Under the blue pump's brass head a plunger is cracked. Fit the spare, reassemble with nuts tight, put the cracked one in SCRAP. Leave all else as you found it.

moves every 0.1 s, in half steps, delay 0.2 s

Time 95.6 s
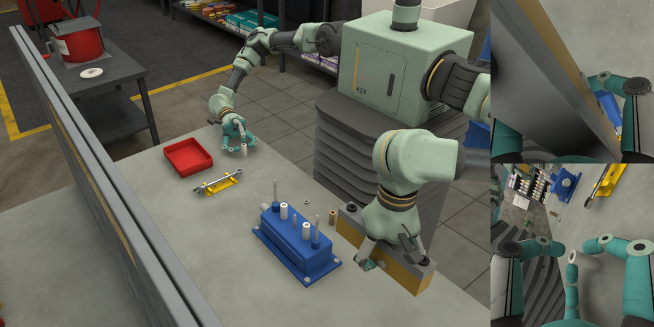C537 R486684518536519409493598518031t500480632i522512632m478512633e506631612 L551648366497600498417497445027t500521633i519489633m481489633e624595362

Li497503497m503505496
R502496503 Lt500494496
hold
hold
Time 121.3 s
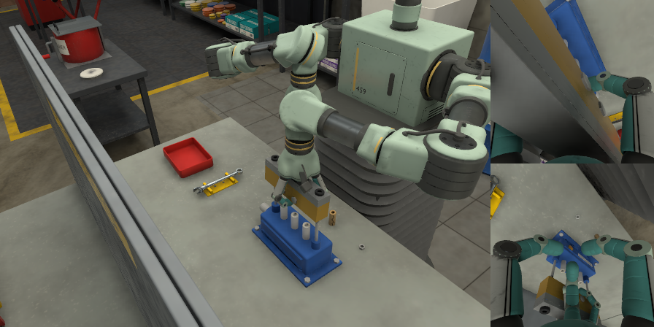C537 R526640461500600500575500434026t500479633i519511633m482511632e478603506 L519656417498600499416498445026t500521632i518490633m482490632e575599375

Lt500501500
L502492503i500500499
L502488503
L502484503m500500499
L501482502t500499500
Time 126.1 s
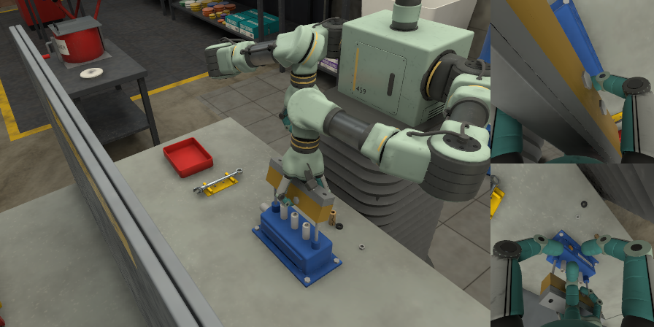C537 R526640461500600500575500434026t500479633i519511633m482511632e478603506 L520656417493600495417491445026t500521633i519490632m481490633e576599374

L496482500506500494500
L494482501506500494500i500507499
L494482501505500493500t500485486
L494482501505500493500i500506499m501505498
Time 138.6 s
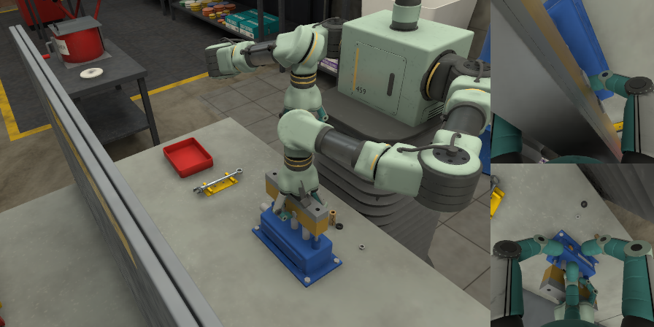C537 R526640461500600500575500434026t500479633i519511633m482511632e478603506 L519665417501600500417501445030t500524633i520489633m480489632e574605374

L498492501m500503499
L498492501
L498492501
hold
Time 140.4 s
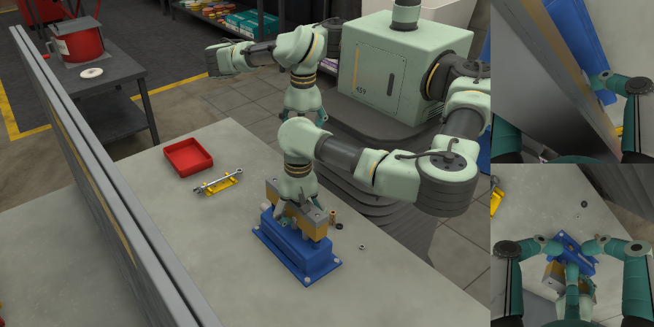C537 R526640461500600500575500434026t500479633i519511633m482511632e478603506 L519670417501600501417501445031t500524633i521489633m480488633e574608374

Lt500496496i499503498
hold
hold
hold
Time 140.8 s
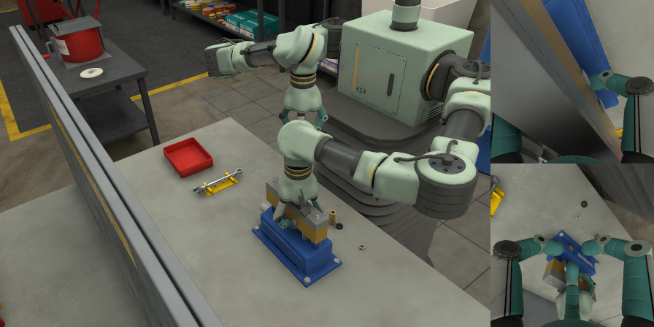C537 R526640461500600500575500434026t500479633i519511633m482511632e478603506 L519671417501600501417501445031t500524633i521489633m480488633e574609374

L499492503
L499500503
L499506503m502503497
L499506503
L499504503
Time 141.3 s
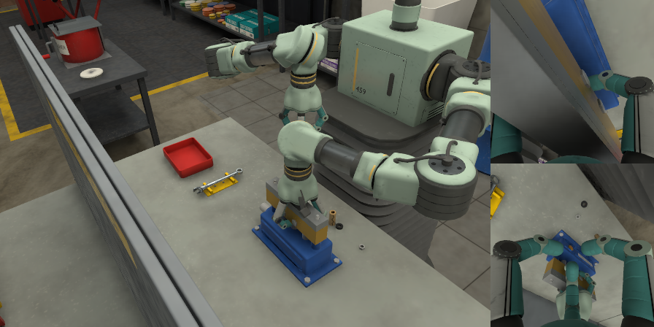C537 R526640461500600500575500434026t500479633i519511633m482511632e478603506 L519672417500600501417501445031t500524633i520488633m480488633e574610374

L499502503
L499502503i499503498
Lm501503498
Lt500497498i499502499
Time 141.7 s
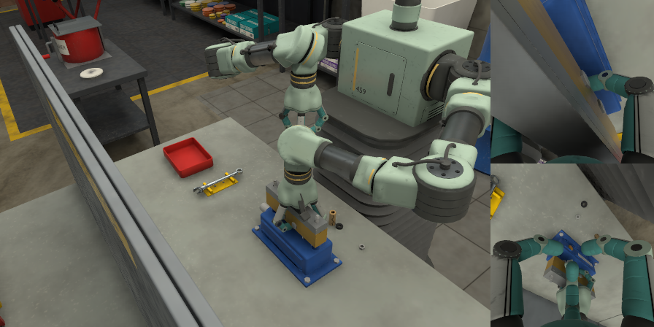C537 R526640461500600500575500434026t500479633i519511633m482511632e478603506 L519675417500600500417500445030t500523632i520489632m480489632e574611374

L501498502m501502499
Lt500498499m501502500
Li499501500
Rt500498500i501501500m498501500 Lt500504499i503499500m496500500
Lt500511503i512494505m487495505
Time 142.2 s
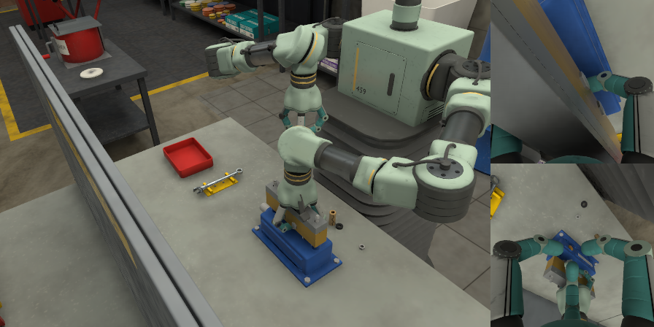C537 R526640461500600500575500434026t500479633i519511633m482511632e478603506 L519675417500600500417500445029t500522631i520489632m480489632e574611374

Lt500517509i516491508m483492508
Lt500516508i516491508m484492508
L504500502t500507504i506496504m494495504
Lt500501500i500499501m501499501
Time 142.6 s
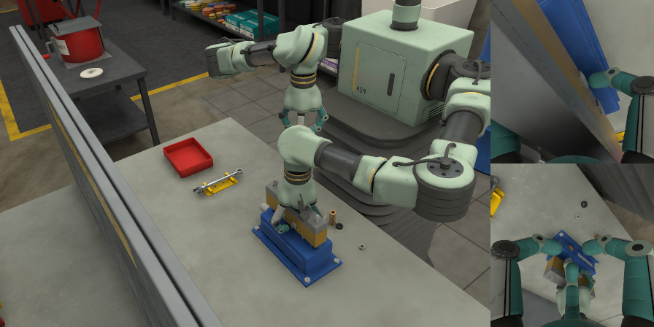C537 R526640461500600500575500434030t500477633i520511633m480511633e478603506 L518675417499600500416500445055t500534637i531483638m468484638e574611374

Lt500499500i498500500m503500500
Lt500499500i498500500m503500500
Li498500500m503500500
Li498500500
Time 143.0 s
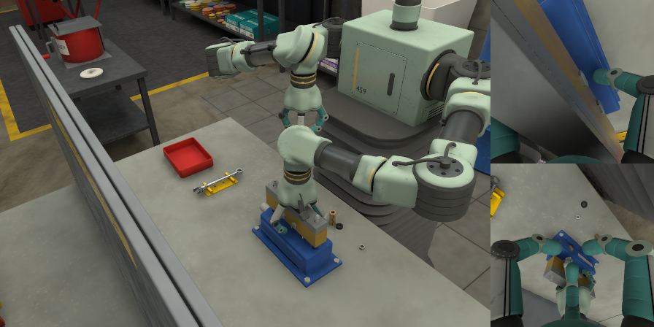C537 R526640461500600500575500434030t500477633i520511633m480512633e478603506 L518674417500600500416500445062t500538640i534481640m466481640e574611374

hold
L503500501498500504500m501500499
L504498500495500507500
Li499500500
L505496501
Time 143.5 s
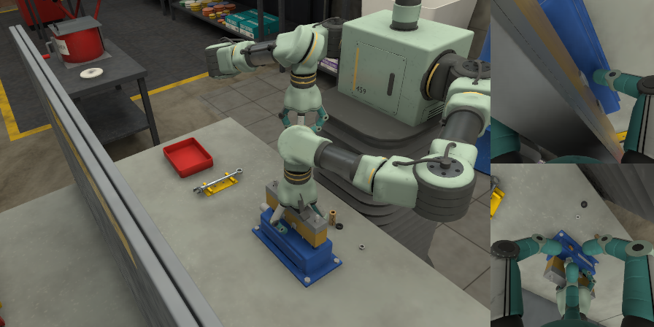C537 R526640461500600500575500434030t500477633i520511633m480512633e478603506 L518675417499600500416499445059t500538639i533481639m468481640e574611374

Lm499500500
L505494504
hold
L504486502i501500500
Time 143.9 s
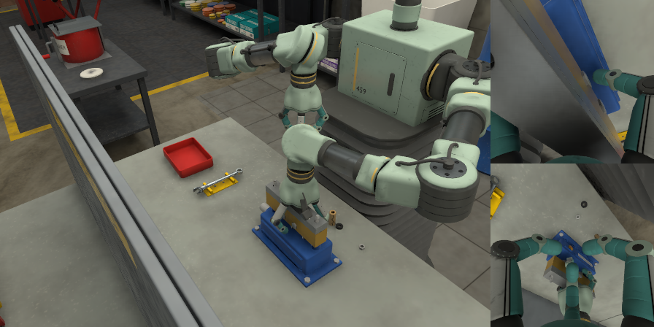C537 R526640461500600500575500434030t500477633i520511633m480512633e478603506 L519674417497600498416496445058t500538639i531481639m468481639e575611374

L501460502
L501430502i501500500
L501408502
L505396501
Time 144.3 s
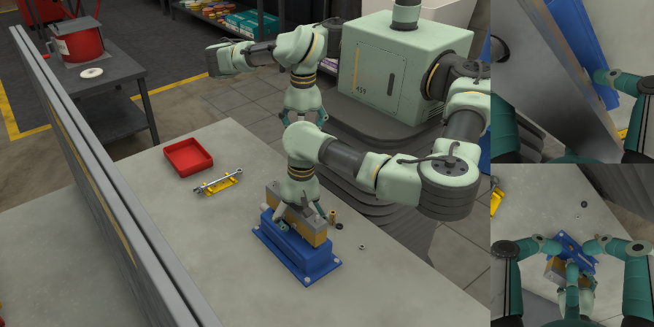C537 R526640461500600500575500434030t500477633i520511633m480512633e478603506 L519672417497600498416496445059t500538639i532481639m467481639e575610374

L515388498500492500500
L533388490500480500500
L571410475500456500500
R505502497500496500500 L607438462503436501500
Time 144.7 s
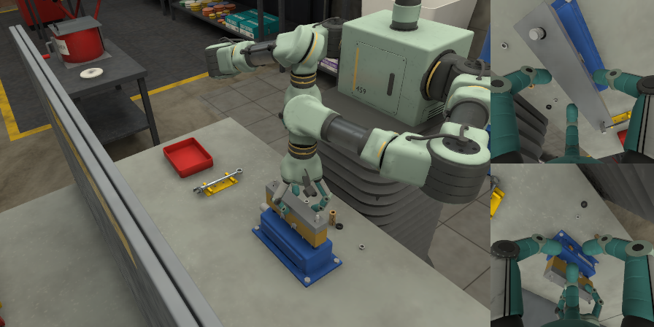C537 R526640461500600500575500434030t500477633i520511633m480512633e478603506 L520656417496600498417496444059t500538639i532481639m467481639e576600374

R519528477500476500500 L633468451503418501500
R537558456500454500500 L640490447503410501500
R549582437500436500500 L633528451503408501500
R554592430500428500500 L619566455504406500500
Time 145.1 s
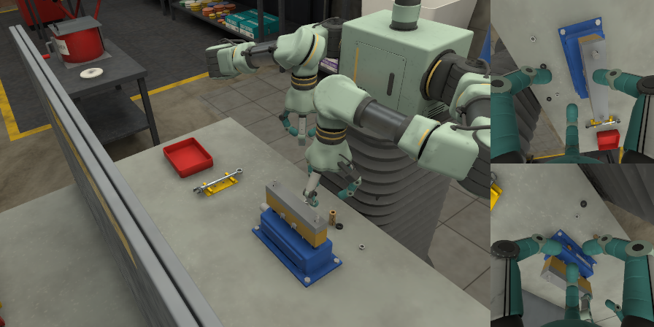C537 R527642460500600500579500438030t500477633i520511633m480512633e479603505 L536646411496600498441496419059t500538639i532481639m467481639e589595368

R553594431500432500500 L607598462503406498500
R550594435500440500500 L597614465504408495500
R545590437498456501500 L592618468504408495500
R542588441498468501500 L587614471504414495500
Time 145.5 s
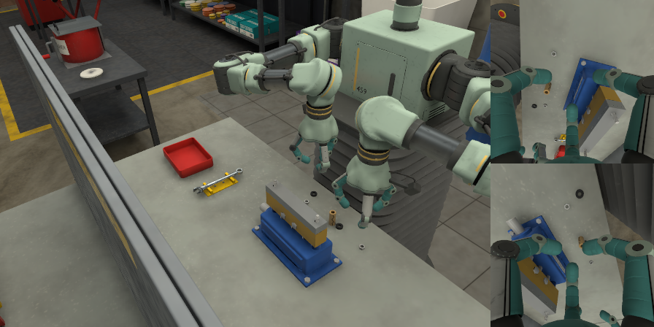C537 R536656448500600501596500470030t500477633i520512633m480512633e484610495 L554656403497600498487498401059t500538639i532481639m467481639e609604362

R538586446 L564584479502436496500
R534582451498490501500
R524558466 L515516498
hold
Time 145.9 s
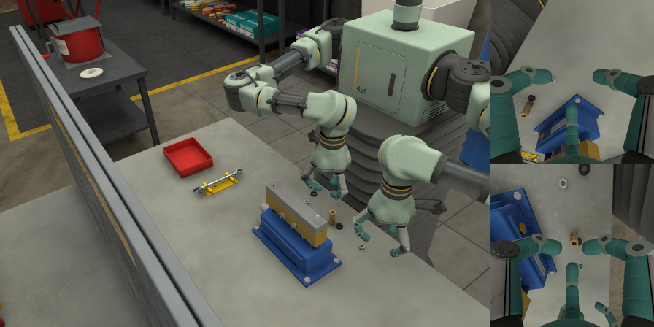C537 R542671439500600501599500487030t500477633i520512633m480512633e490617487 L567673398500600500530500404059t500538639i532481639m467481639e626615362

hold
hold
hold
hold
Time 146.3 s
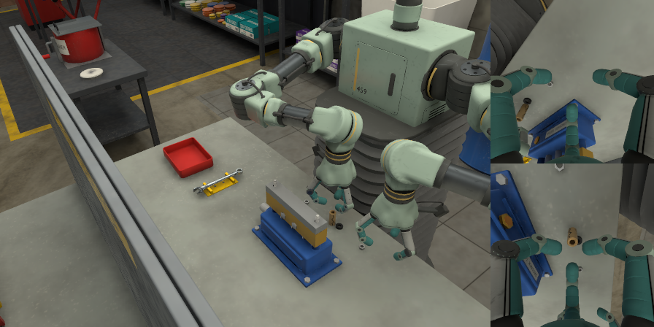C537 R544677435500600500599500489030t500477633i520512633m480512633e494622484 L568675398500600500533500406059t500538639i532481639m467481639e628616362

hold
R499498503 L499498503
R498498501 L498498504
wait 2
R501498502
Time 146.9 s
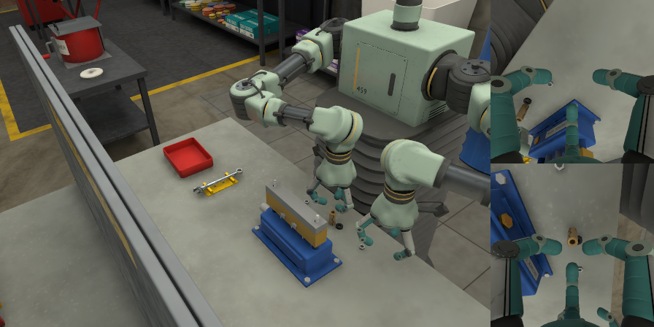C537 R544677435500600500599500488030t500477633i520512633m480512633e494622483 L568675398500600500533500406059t500538639i532481639m467481639e627617362

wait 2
R502518503
R504536502
R504548502
R504546502
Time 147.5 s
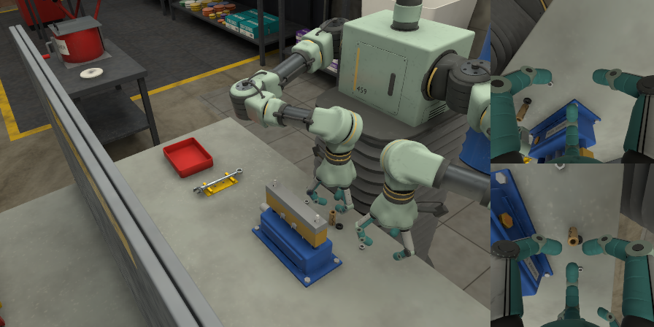C537 R544677435499600500599501488030t500477633i520512633m480512633e494622483 L567675398500600500533500406059t500538639i532481639m467481639e627617362

R502540503
R500536504
R500524504
hold
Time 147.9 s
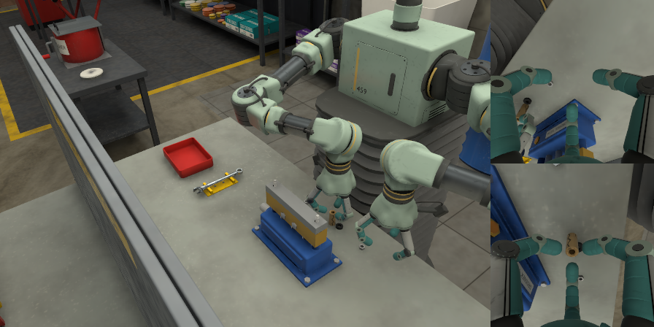C537 R544685435499600500599501489030t500477633i520512633m480512633e495627484 L567675398500600500533500406059t500538639i532481639m467481639e627617362

hold
R501500502
hold
hold
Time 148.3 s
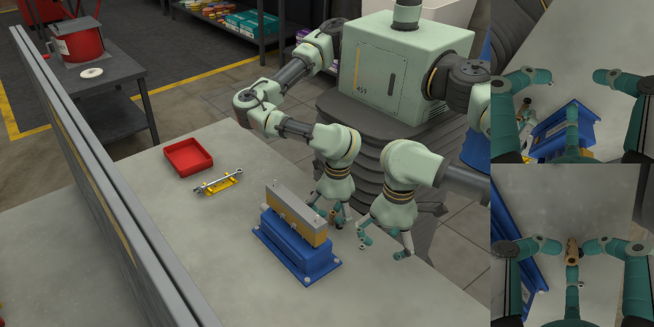C537 R544688435500600500599500488030t500477633i520512633m480512633e495629485 L567675398500600500533500406059t500538639i532481639m467481639e627617362

Rt500505500i496498500m504498500 Lt500498498i497502495m504502495
Rt500506500i495497500 Lt500488493i490506493m511506493
Rm504498500 Li490506494m510506494
Rt500504500i495497500m504497500 Li491505497m508505497
Rt500503500i495497500m504497500
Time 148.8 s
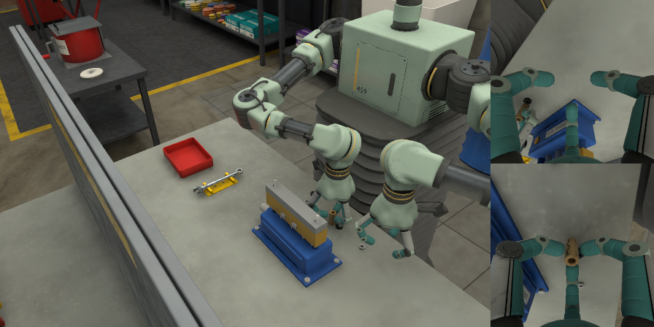C537 R544688435499600500599501488022t500481633i516510633m483510633e495629484 L567675398500600500533500406046t500531635i527484634m474484634e627617362

Rt500503500i495497500m504497500 Lt500498500
Rt500504500i495497500m505498500 Lt500498500
Rt500501499i497498498m503499498 Lt500507503i497502499m502501499
Rt500504496i493496494m507497494 Lt500498500i500501500m501500500
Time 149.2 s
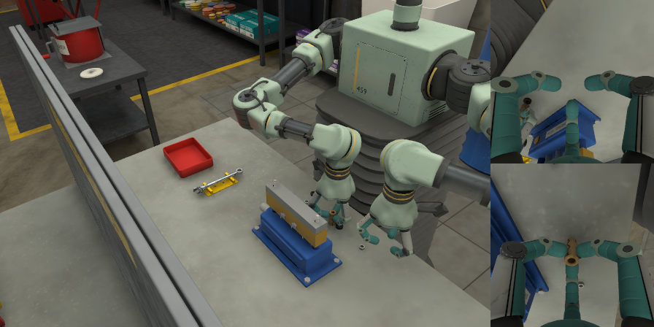C537 R544688435500600500599500488014t500484633i512507634m486508633e495629484 L567675398500600500533500406033t500525633i520488633m479488632e627617362

Rt500507494i490494490m510494491 Li501500500
R499496503i490494491m510494492 Lt500495498i501499500
R499488503i490495493
R497476506m509495494
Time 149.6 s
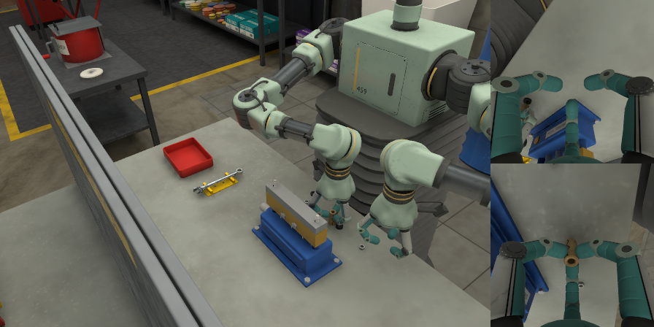C537 R544688435500600500599500488012t500485632i511506632m487507632e495629484 L567675398500600500533500406031t500524633i520489632m480488632e627617362

R486460524
R470450549 L498498508
R446458586e437484575 L481504536
R425476619 L463514567500498500500
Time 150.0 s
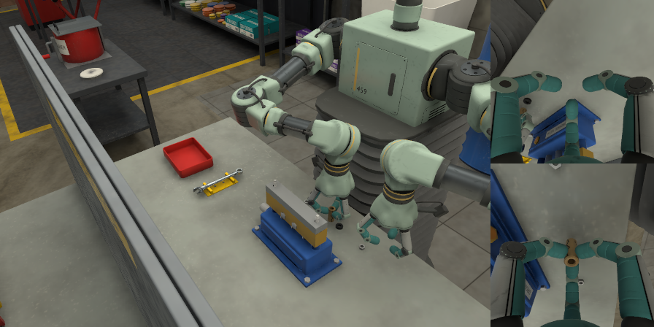C537 R543685436499600500599501488012t500485632i511506632m487507632e494628485 L567675398500600500533500406031t500523632i520488632m480488632e627617362

R410494641 L449520592
R405504649 L441524603
R406506650 L441524607
R409508651502500499500 L441524607
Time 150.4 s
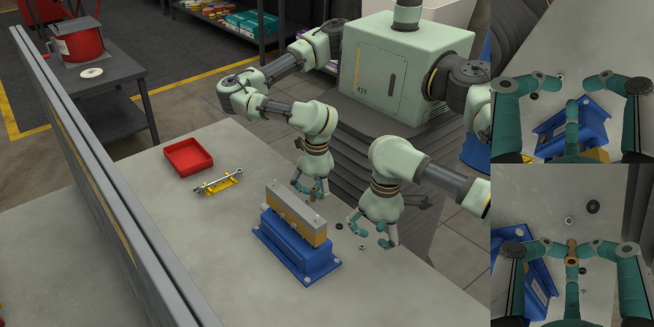C537 R532681454499600499599500488012t500485632i511506632m487507632e484626499 L562677407500600500534500406031t500523632i520488632m480488632e618620362

R410510648 L441524607
R416514640 L444524603
R438526605 L459516577
R463534565 L476508546
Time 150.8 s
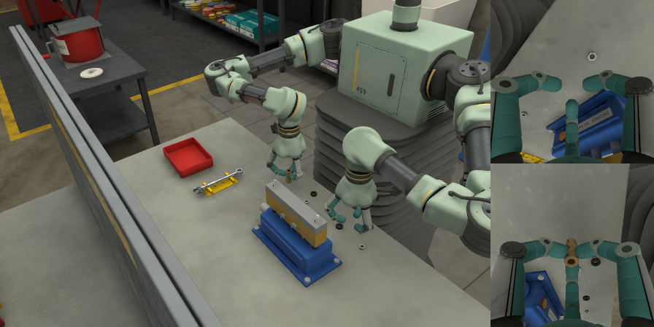C537 R517683477500600500599500488012t500485632i511506632m487507632e474625527 L553681423500600500534500406031t500523632i520488632m480488632e597627367

R485528527 L492502518
R498516508
hold
hold
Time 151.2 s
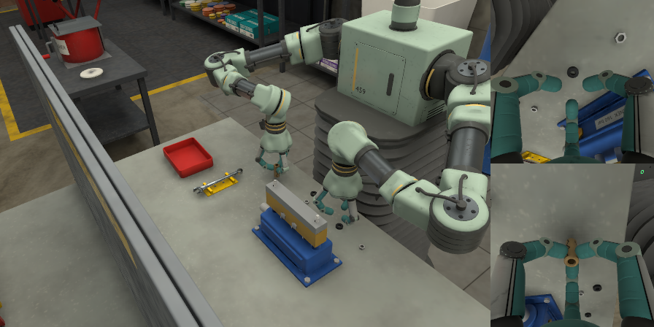C537 R511687487500600500599500488012t500485632i511506632m487507632e472626545 L548683431500600500534500406031t500523632i520488632m480488632e585630372

hold
Rm509494494
Rt500505497i493496495m507495495
Rt500502499i497498498m502498498
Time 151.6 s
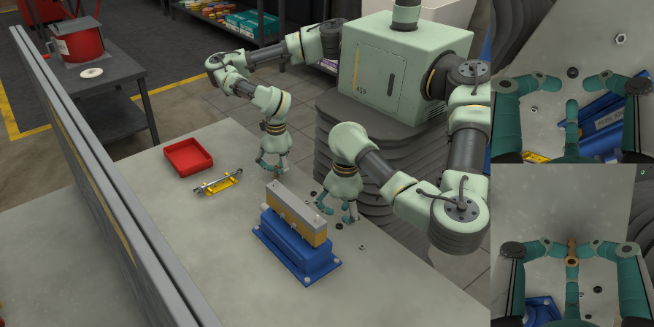C537 R511688487500600500599500488012t500485632i511506632m487507632e472627545 L548683431500600500534500406031t500523632i520488632m480488632e585631372

Rt500499500i501500500m500501500
Rt500498500i502501500m498501500
Rt500497500i503502500m498502500
Rt500496500i503502500m497502500
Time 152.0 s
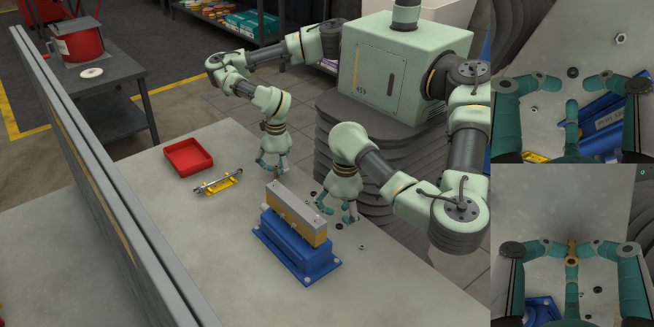C537 R511688487500600500599500488014t500484632i512507632m486508632e472627545 L548683431500600500534500406031t500523632i520488632m480488632e585631372

Rt500493500i507504500m494504500
Rt500495500m495503500
hold
hold
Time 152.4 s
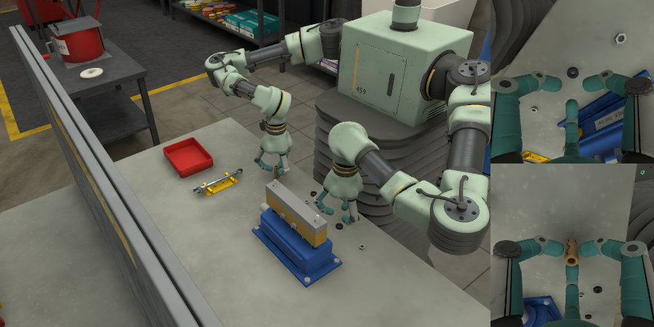C537 R511688487500600500599500488025t500478632i517510632m482510632e472627545 L548683431500600500534500406031t500523632i520488632m480488632e585631372

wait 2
R500494500
R500486500t500500501m500500501
R501474502
R503466501
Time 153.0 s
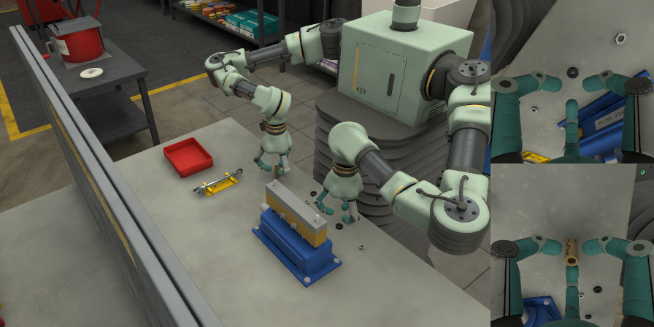C537 R511688487500600500599500488031t500477632i520511632m480512632e472627545 L548683431500600500534500406031t500523632i520488632m480488632e585631372

R506462499
R524460482
R546464460
R578480430
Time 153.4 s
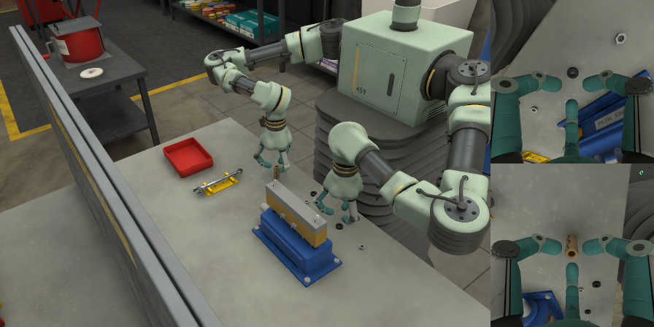C537 R511684487500600500599500488031t500476633i520512632m480512633e472624545 L548683431500600500534500406031t500523632i520488632m480488632e585631372

R602500409
R620514395
R622520396
R593516424
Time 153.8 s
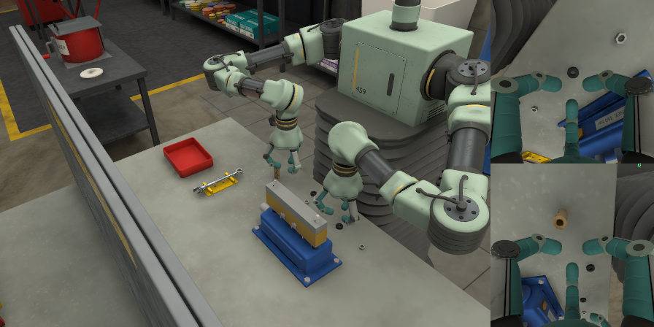C537 R520680479500600500599500488031t500476633i520511632m480512633e473624529 L548683431500600500534500406031t500523632i520488632m480488632e585631372

R554508458
R522502485
hold
hold
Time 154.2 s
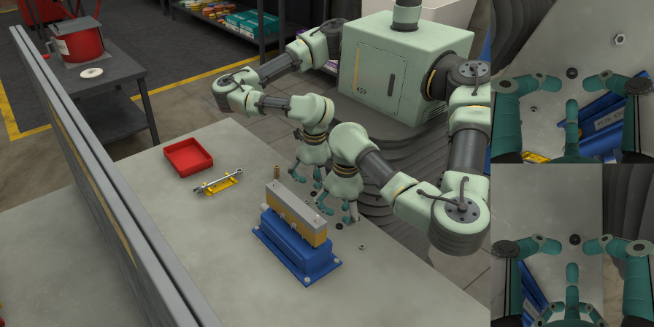C537 R536683465500600501599500488031t500477633i520511632m480512633e481629507 L549683431500600500534500406031t500523632i520488632m480488632e585631372

hold
R502518503 L502518499e506506499
R503538505 L503538501
R503552505 L503552501
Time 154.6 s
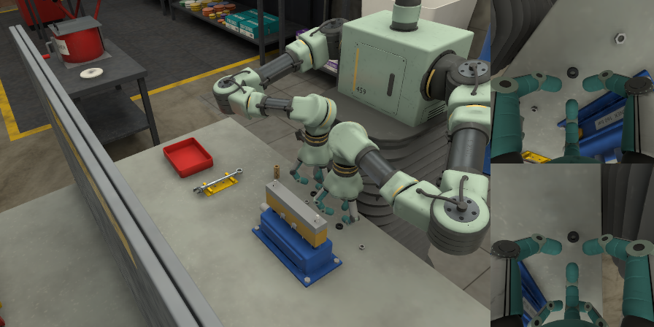C537 R536683464500600500599500488031t500477633i520511632m480512633e481629506 L548683431500600500534500406031t500523632i520488632m480488632e585631372

R502552503 L503552501
R502544503 L503542501
R502532503 L503532501
R501520502 L501518502
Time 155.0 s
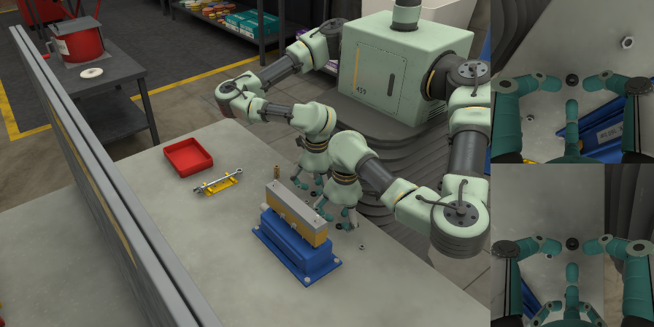C537 R536690465500600500599500488031t500477633i520511632m480512633e482634507 L549690431500600500534500406031t500523632i520488632m480488632e586634373

hold
L501502502
hold
hold
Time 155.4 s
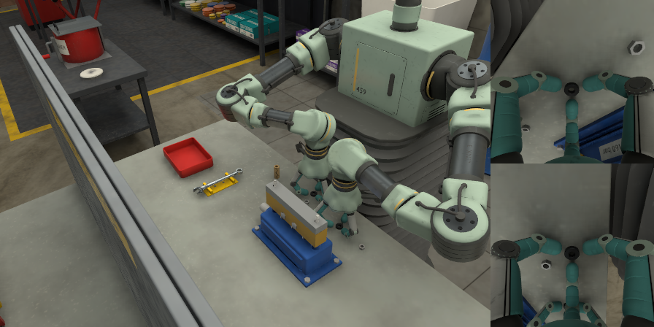C537 R537695465500600500599500488031t500477633i520511632m480512633e482637508 L549694431500600500534500406031t500523632i520488632m480488632e588637373

hold
Rt500504500i496498500m504498500 Lt500497500i497502500m503502500
Rt500505500m505497500 Lt500496500i496503500m504503500
Rt500505500i496498500 Lt500496500
Rt500504500i496498500m504497500 Lt500496500i496502500m504503500
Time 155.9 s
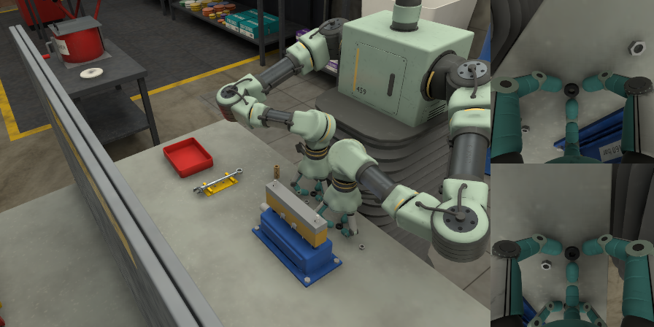C537 R536695465500600500599500488027t500478633i519511633m481511633e482637508 L549695431500600500534500406028t500522632i519489632m481489632e588637373

Rt500503500i496498500m504497500 Lt500497500i496502500m504502500
Rt500504500i496498500m504497500 Lt500497500i496502500m504502500
Rt500504500i496497500m505498500 Lt500496500i496502500m504502500
Rt500501498i498499498m502499498 Lt500496500i500500501m500500501
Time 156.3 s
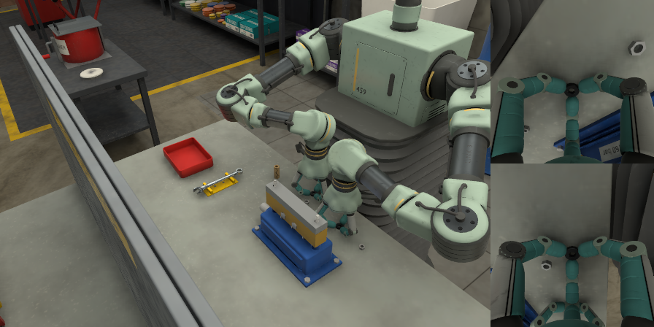C537 R536695465500600500599500488017t500483633i515509633m486508633e482637508 L549695431500600500534500406018t500518632i515492633m486492632e588637373

Rt500502497i496497496m505498496 Lt500500499i499501499m501501499
Lt500499498i496503497m504502497
R501498502t500502499m504498498 Lt500499498i494503496m506503496
R501490502i497498498m503498498 L501490502t500497499
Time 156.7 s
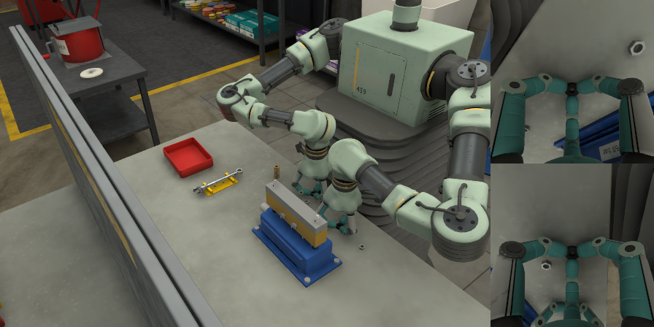C537 R536695465500600500599500488014t500484632i513508632m487507632e482637508 L549694431500600500534500406015t500516632i514492633m486492633e588637373

R501482502 L501482502m504502498
R501474502 L501474502i496502498
R501464502 L501464502t500497498
R496438498 L497440499m504503498
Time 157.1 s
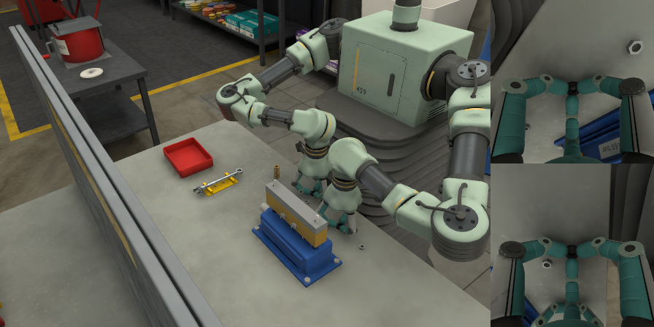C537 R536693465500600500599500488014t500484632i513507632m488507632e482636508 L549693431500600500534500406014t500516633i512493632m488493632e588636373

R489410488500504500500 L492412491500504500500
R470388468500510500500 L481388474500510500500
R453378451500518500500 L472376459500514500500
R440374435500522500500 L464370445500518500500
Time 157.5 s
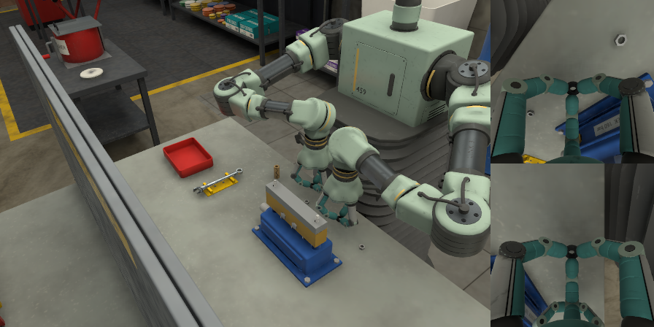C537 R535684463500600500599500487014t500484632i513507632m488507632e481631507 L548684430500600500533500406014t500516633i512493632m488493632e586631372

R436374428500526500500 L461368439500520500500
R435374427500526500500 L457368437500522500500
R434376425500526500500 L456370435500522500500
R427386420498526501500 L447390424500522500500
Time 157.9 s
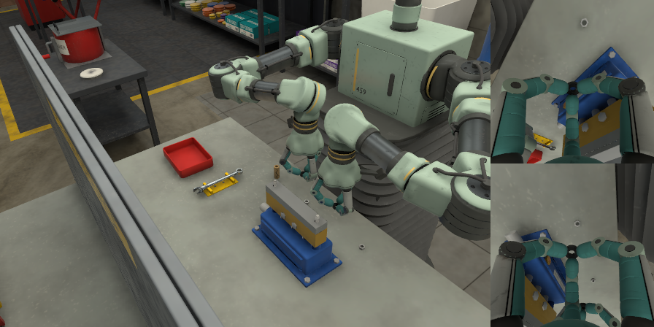C537 R526665453500600500597500476014t500484632i513507632m488507632e479617504 L542664421500600500524500403014t500516633i512493632m488493632e587616369

R422408416498526501500 L441416414500522500500
R423452417498524501500 L440460412500520500500
R432494426500520500500 L445496421498516501500
R452514449 L465512446498510501500
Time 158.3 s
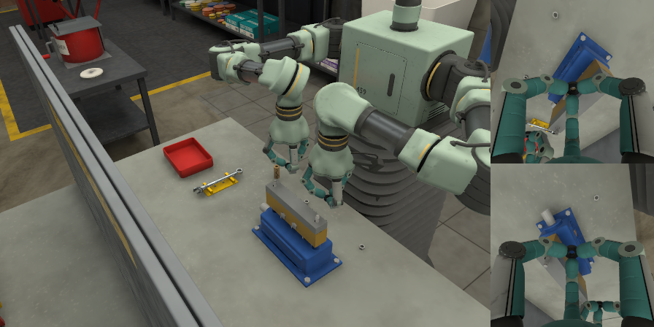C537 R515648441500600500593500462014t500484632i513507632m488507632e481602501 L534648409500600501512501401014t500516633i512493632m488493632e589602367

R473512474 L481512471
hold
hold
hold
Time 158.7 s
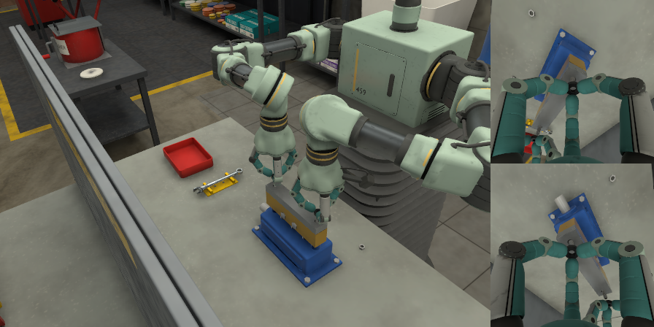C537 R507649432500600501590500456014t500484632i513507632m488507632e483600497 L528649400500600501507501400014t500516633i512493632m488493632e589600367

R501498502498500501500
R501500502
R501502502 L500500504
R502506503 L500504507
